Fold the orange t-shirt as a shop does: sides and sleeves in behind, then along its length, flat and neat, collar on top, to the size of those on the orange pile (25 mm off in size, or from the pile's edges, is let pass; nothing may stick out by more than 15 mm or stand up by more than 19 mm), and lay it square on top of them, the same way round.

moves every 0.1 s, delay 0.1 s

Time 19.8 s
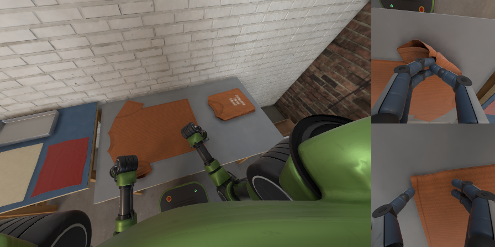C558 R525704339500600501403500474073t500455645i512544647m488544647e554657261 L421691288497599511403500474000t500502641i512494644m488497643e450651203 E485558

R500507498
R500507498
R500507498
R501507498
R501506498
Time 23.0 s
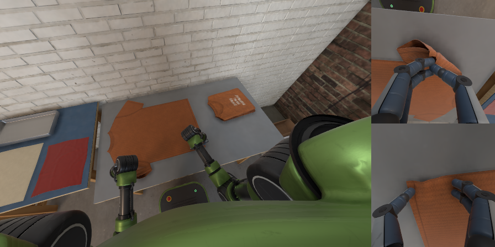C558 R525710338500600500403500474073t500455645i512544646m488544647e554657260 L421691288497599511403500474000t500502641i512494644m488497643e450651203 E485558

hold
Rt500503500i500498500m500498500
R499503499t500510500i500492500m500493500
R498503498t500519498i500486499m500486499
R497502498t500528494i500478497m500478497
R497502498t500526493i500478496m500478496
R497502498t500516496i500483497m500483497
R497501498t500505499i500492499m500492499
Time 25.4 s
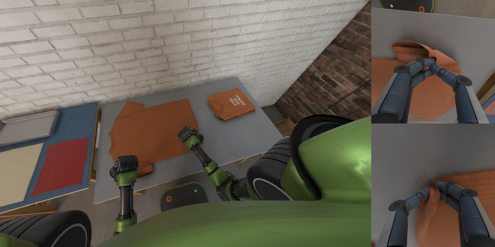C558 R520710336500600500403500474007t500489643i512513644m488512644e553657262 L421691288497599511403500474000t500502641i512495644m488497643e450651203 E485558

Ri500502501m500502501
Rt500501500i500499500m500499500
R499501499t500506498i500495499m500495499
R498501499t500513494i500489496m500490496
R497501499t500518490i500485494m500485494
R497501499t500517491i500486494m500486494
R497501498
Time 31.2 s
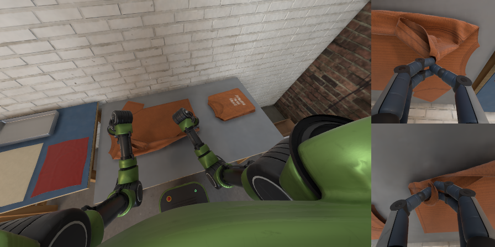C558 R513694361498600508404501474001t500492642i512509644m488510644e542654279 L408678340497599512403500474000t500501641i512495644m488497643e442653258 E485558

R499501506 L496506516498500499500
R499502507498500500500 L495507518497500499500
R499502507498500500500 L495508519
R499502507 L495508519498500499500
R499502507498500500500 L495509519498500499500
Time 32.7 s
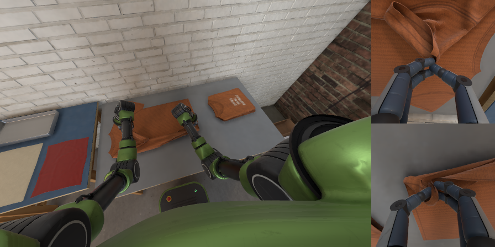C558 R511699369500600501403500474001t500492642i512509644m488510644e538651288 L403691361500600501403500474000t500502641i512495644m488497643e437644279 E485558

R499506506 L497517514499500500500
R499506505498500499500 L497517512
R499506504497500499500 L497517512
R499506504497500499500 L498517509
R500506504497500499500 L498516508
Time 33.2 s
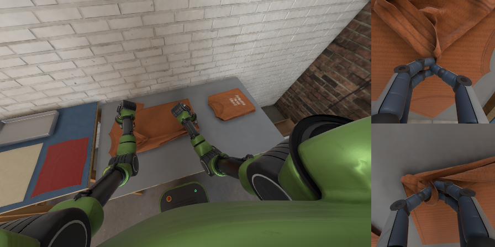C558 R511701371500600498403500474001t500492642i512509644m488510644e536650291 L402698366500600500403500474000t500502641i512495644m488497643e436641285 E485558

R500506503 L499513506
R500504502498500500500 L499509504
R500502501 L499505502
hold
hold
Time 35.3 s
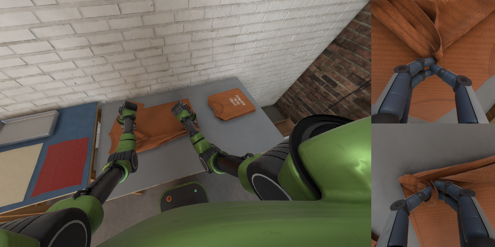C558 R511703372501600495403499474001t500492642i512509644m488510644e535649294 L401703368500600500403500474000t500502641i512495644m488497643e435638288 E485558

R503488491498500499500
R504488490 L501501500
R505489489498500499500 L501501501
R505492488498500499500 L501501501
R505494488498500499500 L501502501
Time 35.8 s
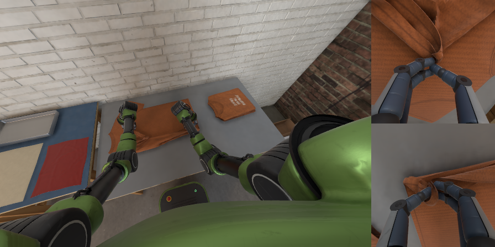C558 R512699369502600492403500474001t500492642i512509644m488510644e536650293 L401704369500600500403500474000t500502641i512495644m488497643e435638289 E485558

R505496488497500499500
R505499488497500499500 L500502500
R504502488496500499500 L500502500
R504505489496500499500 L500503500
R504506490496500499500 L500503500
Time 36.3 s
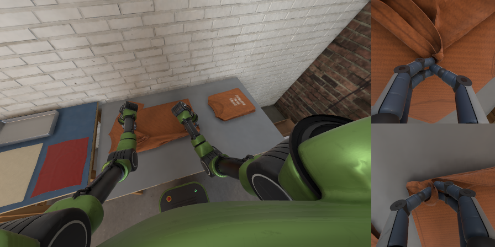C558 R513698364503599489403500474001t500492642i512509644m488510644e537651290 L401705369500600500403500474000t500502641i512495644m488497643e435637289 E485558

R504506492 L500502500
R503505494498500499500 L500501500
R502504496 L500500500
hold
hold
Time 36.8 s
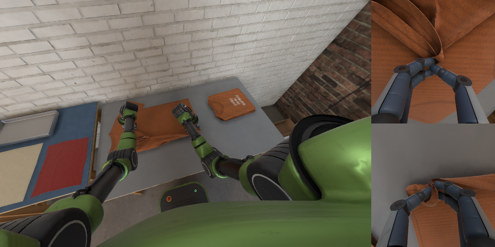C558 R514700361505599485403501474001t500492642i512509644m488510644e537651289 L401706370500600500403500474000t500502641i512495644m488497643e435637290 E485558

hold
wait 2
R500500503502500501500
R499501507504500502500
R498502511505500503500
R498504513506500503500t500514493i500489495m500488495
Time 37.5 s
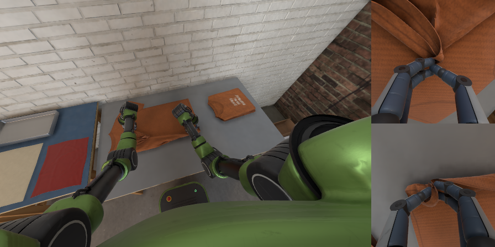C558 R514701362504599486403500474001t500492642i512509644m488510644e537651289 L401706370500600500403500474000t500502641i512495644m488497643e435637290 E485558

R498504514506500502500t500510496i500492497m500491497
R499504513507500502500t500508497i500494498m500493498
R499503511507500502500t500504499i500497499m500496499
R499501509507500502500t500496501i500504501m500503501
R499499508506500501500t500488503i500511502m500510502
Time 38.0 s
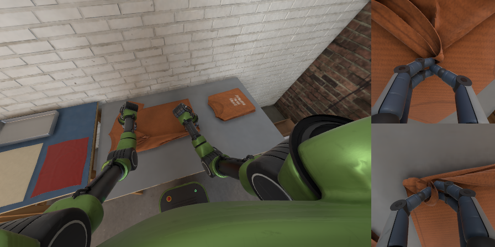C558 R514702367501600494403499474002t500491642i512510644m488510645e537651290 L401706370500600500403500474000t500502641i512495644m488497643e435637290 E485558

R500497508504500501500t500489503i500509502m500508502
R500496507t500486502i500512501m500512501
R500495508t500494501i500505501m500505501
R500494508501500500500t500492500i500508500m500508500
R499492510t500497500i500504500m500504500
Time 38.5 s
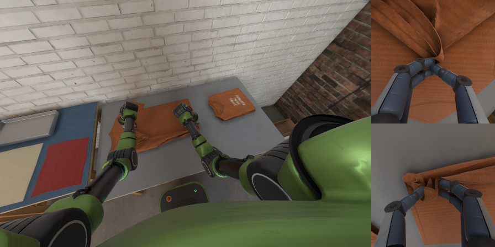C558 R513702371500600499403499474028t500477646i512522646m488522647e537651290 L401706370500600500403500474000t500502641i512495644m488497643e435637290 E485558

R499488511t500493500i500507500m500507500
R498485513t500497500i500503500m500504500
R497482515t500493500i500507500m500507500
R496480517t500497500i500503500m500504500
R496478518t500493500i500507500m500507500
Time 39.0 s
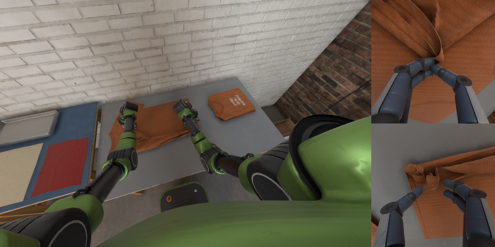C558 R513698376500600500403500474042t500470646i512529647m488529647e536649295 L401706370500600500403500474000t500502641i512495644m488497643e435637290 E485558

R496478518t500497500i500503500m500503500
R496480516t500494500i500507500m500506500
R496483513i500505500
R498489508t500496500
hold
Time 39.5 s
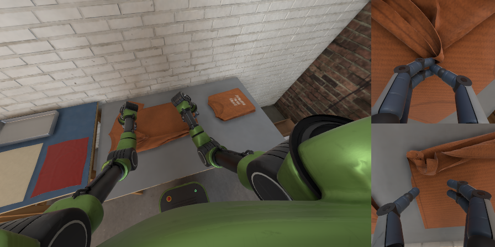C558 R511690383500600500403500474056t500463646i512536647m488536647e533645301 L401706370500600500403500474000t500502641i512495644m488497643e435637290 E485558

R500497501
hold
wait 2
R501499498501498500500t500505500i500495500m500495500
R503499495502495500500
R505499492504491500500t500505500i500495500m500495500
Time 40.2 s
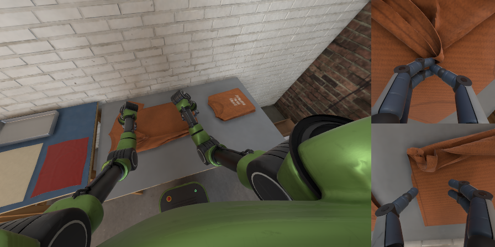C558 R511688384500600500403500474059t500461646i512538647m488537647e532645302 L401706370500600500403500474000t500502641i512495644m488497643e435637290 E485558

R507500489506488500500t500501500i500499500m500499500
R508499487507485500500t500507499i500495499m500495499
R509500485508483499500t500502500i500498500m500498500
R510500484509482499500t500506499i500495499m500495499
R510499483509481499500t500499500i500500501m500500501
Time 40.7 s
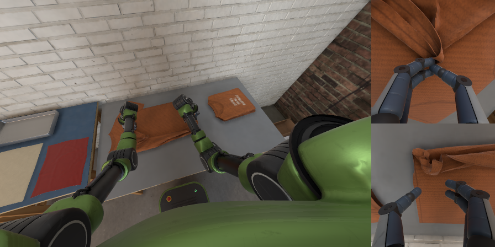C558 R513688380499600507409502459045t500469645i512531646m488531646e536649293 L401706370500600500403500474000t500502641i512495644m488497643e435637290 E485558

R510499483509480499500m500501500
R510499483509480500500
R510500483509480500500m500501500
R510500484510481500500
R510499484510481499500
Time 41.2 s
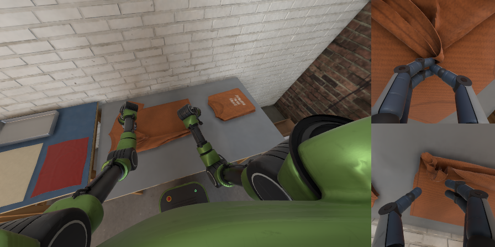C558 R516688375497598519423509437046t500468645i512531647m488531647e544655278 L401706370500600500403500474000t500502641i512495644m488497643e435637290 E485558

R509500484510481499500
R509500484510481498500
R508501484510481496500
R508502484511482495500
R508503484511482495500
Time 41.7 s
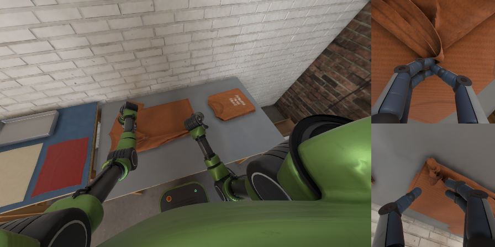C558 R520689369493595530442520421046t500468645i512531647m488531647e552657263 L401706370500600500403500474000t500502641i512495644m488497643e435637290 E485558

R508505484512482495500
R508506485512482494500
R508507485512482494500
R507508485511482494500
R507509485511483495500
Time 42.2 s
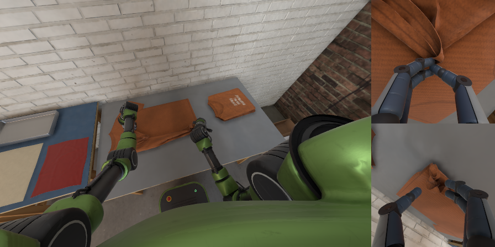C558 R523691364491590542464537414046t500468645i512531647m488531647e560655248 L401706370500600500403500474000t500502641i512495644m488497643e435637290 E485558

R507510485511483495500
R506510486511484495500
R505509487510485495500
R504507490508488496500
R504505492506491497500
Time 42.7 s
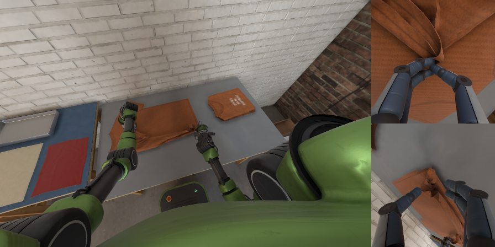C558 R525694359487584552487551415046t500468645i512531647m488531647e564652236 L401706370500600500403500474000t500502641i512495644m488497643e435637291 E485558

hold
R502502497502497499500
hold
hold
R500499499
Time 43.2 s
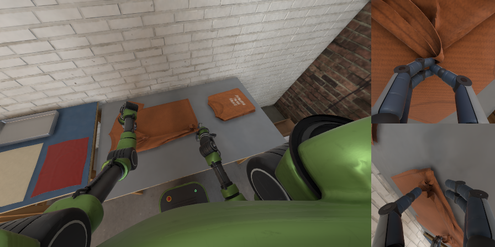C558 R526696357485582555496555417046t500468645i512531647m488531647e565651232 L401706370500600500403500474000t500502641i512495644m488497643e435637291 E485558

hold
Rt500504501i500495500m500496500
R499500501m500495500
R499500503499500500500t500501500i500499500m500499500
R499501505t500506498i500494499m500494499
R499501506499499500500t500502500i500498500m500498500
R498501506499499499500
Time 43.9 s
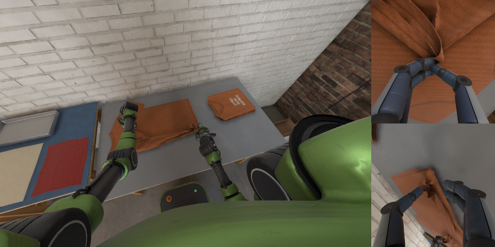C558 R525696358485582555496555417039t500471645i512528647m488528647e564651233 L401706370500600500403500474000t500502641i512495644m488497643e435637291 E485558

R498500507t500499501
R498501507499499499500
R498501507
R498502506
R498502506499499500500
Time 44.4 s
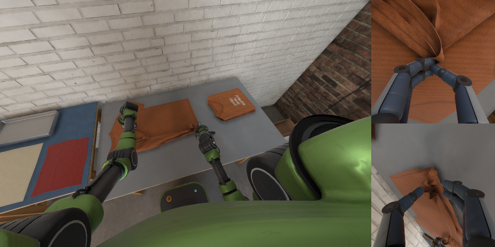C558 R525696361485583554497554416036t500473646i512526647m488526647e563652236 L401706370500600500403500474000t500502641i512495644m488497643e435637291 E485558

R498502506499499499500
R499502507
R499502506499500499500
R498503506499500499500
R498503506498499499500
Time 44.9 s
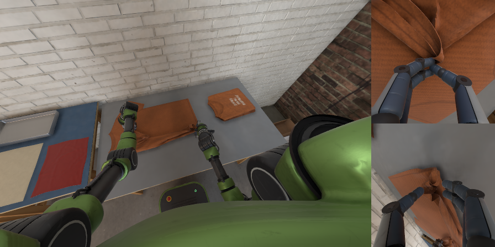C558 R524698364486584552499553415036t500473646i512526647m488526647e561653238 L401706370500600500403500474000t500502641i512495644m488497643e435637291 E485558

R498504506
R499504506
R499504505
R498504505499500500500
R498504505
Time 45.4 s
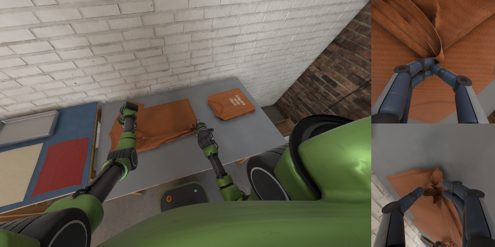C558 R523699367486585551500551414036t500473646i512526647m488526647e560654241 L401706370500600500403500474000t500502641i512495644m488497643e435637291 E485558

R498504505499500499500
R499505504
R499505504499499499500
R499506504
R499505504
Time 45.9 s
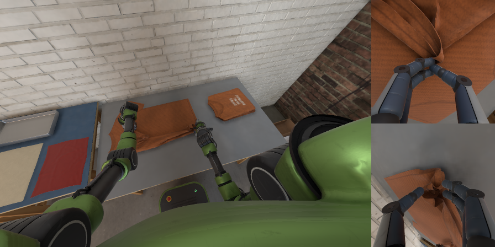C558 R523701369487586550500550413036t500473646i512526647m488526647e559655244 L401706370500600500403500474000t500502641i512495644m488497643e435637291 E485558

R499505504
R499506503499500500500
R499506503
R499505503
hold
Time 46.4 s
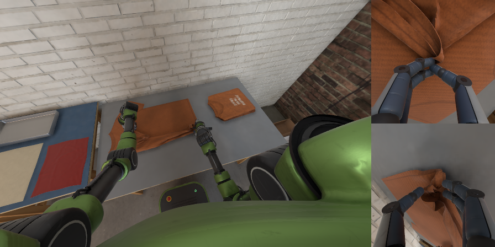C558 R522704370486586549501549413036t500473646i512526647m488526647e558655246 L401706370500600500403500474000t500502641i512495644m488497643e435637290 E485558

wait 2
Rt500501500i500498500m500499500
R500500499t500504499i500497499m500497499
R500500500t500510497i500492498m500493498
Rt500515495i500489497m500489497
Ri500490497
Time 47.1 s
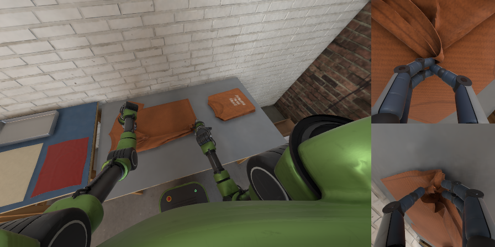C558 R522705371486587548501549413030t500477645i512523646m488523646e558655247 L401706370500600500403500474000t500502641i512495644m488497643e435637291 E485558

Rt500506499i500494499
Rt500503500i500496500m500496500
Rt500499502i500499501m500499501
R500500500t500504499i500496499m500496500
Rt500503500i500497500m500497500
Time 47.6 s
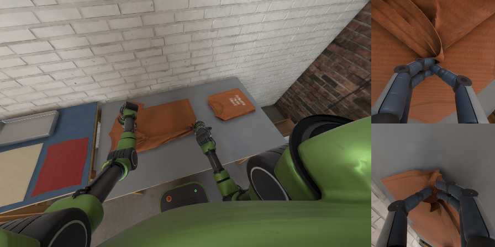C558 R522705371486586548501549413009t500488642i512513645m488514644e558655247 L401706370500600500403500474000t500502641i512495644m488497643e435637290 E485558

Rt500507498i500494499m500494499
R500500500t500506498i500495499m500495499
Rt500506499i500494499m500495499
R500500500t500505499i500495499m500495499
Rt500503500
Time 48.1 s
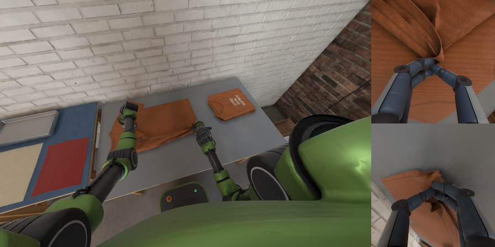C558 R522705372486586548501549413000t500496641i512506643m488507643e558655248 L401706370500600500403500474000t500502641i512495644m488497643e435637290 E485558

R500500500t500504499i500495499m500495499
hold
R500500500t500505498i500495498m500495499
Rt500505498i500495498
R500500500i500495498
Rt500506498i500494498m500495498
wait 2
Rm500494498
Rt500506497
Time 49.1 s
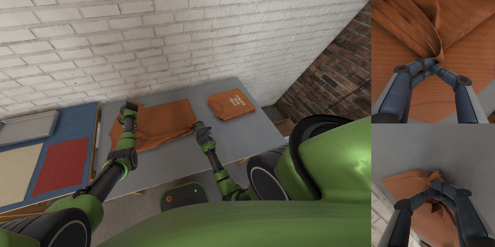C558 R522705372486586548501549413000t500497642i512504644m488504644e557656248 L401706370500600500403500474000t500502641i512495644m488497643e435637290 E485558

Ri500494497
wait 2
R501498500499500499500i500493498
R502496500497500499500
R503493501495500498500
R503491502492501498500t500507497
R504489503490501497500m500494498
R504488503489501497500
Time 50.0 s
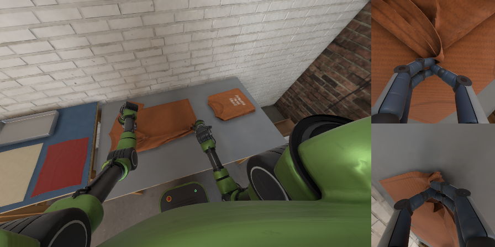C558 R523704372488589544501545411000t500497642i512503645m488504644e557656250 L401706370500600500403500474000t500502641i512495644m488497643e435637291 E485558

R504487503488501497500i500493497
R504487503487501497500t500508497m500493497
R505487503487502497500
R505488504487502497500
R505489504488501497500t500508496i500492496m500493497
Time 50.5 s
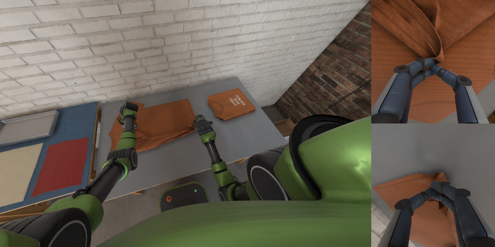C558 R524700374492595530501530405000t500498642i512504645m488504645e554657257 L401706370500600500403500474000t500502641i512495644m488497643e435637290 E485558

hold
hold
Rm500492497
Rt500505498i500495498m500495498
R500499499t500498501i500499500m500500501
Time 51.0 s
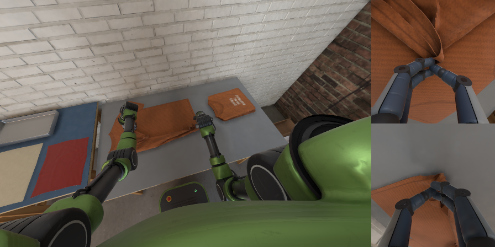C558 R526697374495598520501520402000t500498642i512504645m488504645e552657263 L401706370500600500403500474000t500502641i512495644m488497643e435637290 E485558

Rt500495502i500502501m500503501
R500500498501500500500t500487503i500511502m500511502
R500500497503500501500t500480502i500523501m500520501
R500500494505500501500t500475502i500527501m500525501
R500499493507500502500t500478500i500522500m500521500
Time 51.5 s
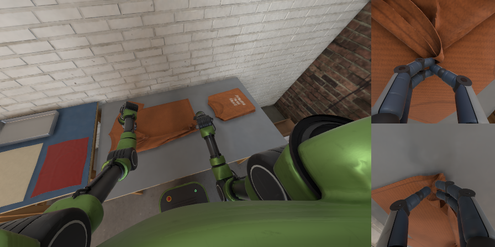C558 R526697374495598521501521402017t500483646i512517647m488516647e553657263 L401706370500600500403500474000t500502641i512495644m488497643e435637290 E485558

R500500491508500502500
R500500490509500503500
R500501490510500503500
R499501490510500503500
R499501489510500503500
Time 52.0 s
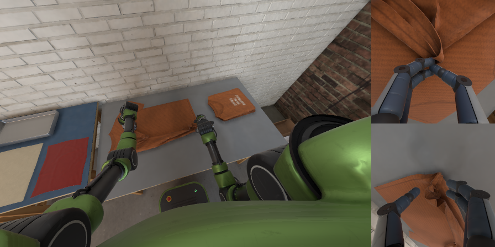C558 R525698371492594532500532405052t500465645i512534647m488533647e555656255 L401706370500600500403500474000t500502641i512495644m488497643e435637290 E485558

R500501489510500503500
R500500489511500503500
R500500490511500503500
R499500490510500503500
R499500492508500502500
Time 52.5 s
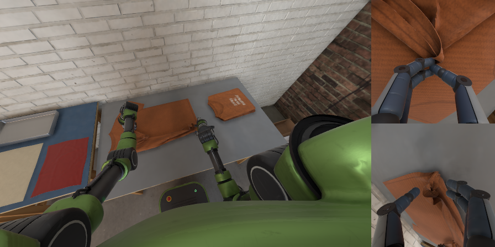C558 R525698368488589545498545411052t500465645i512534647m488534647e558655246 L401706370500600500403500474000t500502641i512495644m488497643e435637290 E485558

R499500493506499502500
R500500494505499501500
R500500496
hold
hold
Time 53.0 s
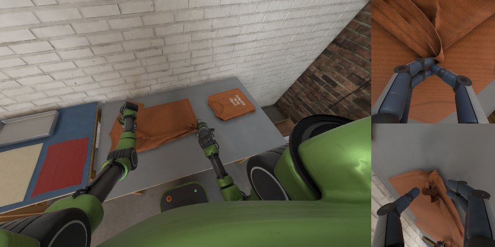C558 R525698366486585551498551414052t500465645i512534647m488534647e560654241 L401706370500600500403500474000t500502641i512495644m488497643e435637291 E485558

R500500499
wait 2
R499499500t500494500i500506500m500506500
R498498501t500486500i500514500m500515500
R496497503t500482500i500518500m500519500
R494497504
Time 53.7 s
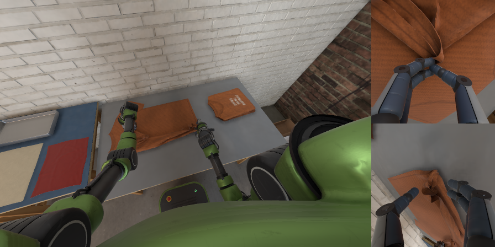C558 R525698366486585551498551414062t500460646i512539647m488538647e560654241 L401706370500600500403500474000t500502641i512495644m488497643e435637291 E485558

R491497506500499499500
R490497507
R490497508500498499500
R490498508
R491499508
